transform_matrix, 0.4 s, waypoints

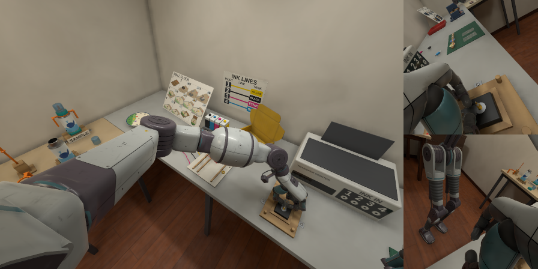R 418 -417 164, -11 -4 -99, -35 94 1, 10, tips 24 36 133, 26 79 135, 9 54 93. L 594 -174 27, -7 -2 -100, 14 99 -3, 5, tips 25 -40 132, 27 -74 134, 9 -55 81. Base. Camera 150 33 718, 69 29 -66, 39 -92 0
right matrix: -0.929 -0.354 -0.113 0.418 -0.352 0.935 -0.035 -0.417 0.118 0.007 -0.993 0.164; gripper: 0.010; thumb: 0.024 0.036 0.133; index: 0.026 0.079 0.135; middle: 0.009 0.054 0.093
left matrix: -0.988 0.140 -0.068 0.594 0.141 0.990 -0.019 -0.174 0.064 -0.029 -0.998 0.027; gripper: 0.005; thumb: 0.025 -0.040 0.132; index: 0.027 -0.074 0.134; middle: 0.009 -0.055 0.081
base: 0.000 0.000 0.000

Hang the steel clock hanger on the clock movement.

right thumb: 0.024 0.037 0.133
left matrix: -0.988 0.141 -0.068 0.594 0.142 0.990 -0.018 -0.174 0.065 -0.028 -0.997 0.025; gripper: 0.014; thumb: 0.025 -0.033 0.132; index: 0.027 -0.081 0.135
